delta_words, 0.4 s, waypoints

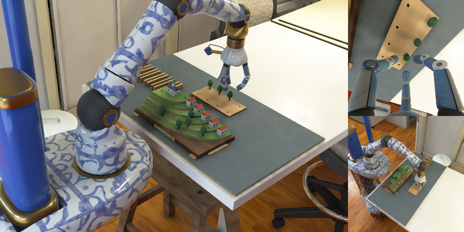R 228 783 1381, 1 100 -1, 73 0 68, 38, tips 0 -27 147, 24 13 146, -23 14 147. Base. Camera 864, 2 55 83, 100 -4 0

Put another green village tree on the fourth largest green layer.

R right 1 down 2 tipaway 0 open 1t500501500i500500500m500500500 B500500500
